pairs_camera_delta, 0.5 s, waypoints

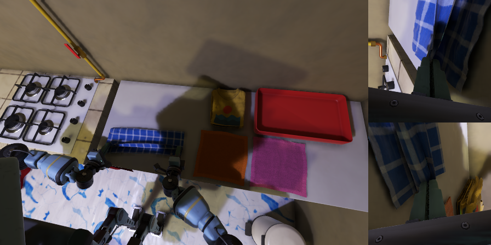R -28 140 877, 14 -63 76, -4 -77 -64, 2. L -422 127 929, 15 -63 76, 4 77 63, 3. Base. Camera 898, -11 -35 -93

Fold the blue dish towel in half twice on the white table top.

R: position x=+0 y=+2 z=-2 rotation rx=+0.0 ry=+0.1 rz=+0.0 grip=+24 | L: position x=+0 y=+1 z=-1 grip=+23 | base forward=+0 left=+0 turn_left=+0.0
